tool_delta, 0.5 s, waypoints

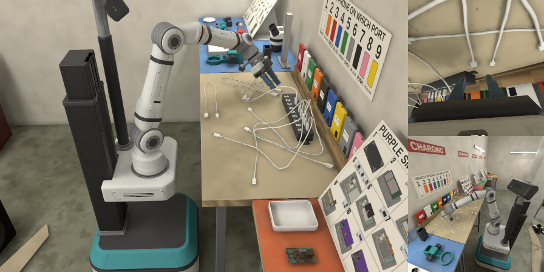R 297 723 1365, 62 70 -36, 49 1 87, 46. Base. Camera 772, -1 59 81, 100 1 0

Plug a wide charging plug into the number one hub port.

R511500512500500498500 B500500500
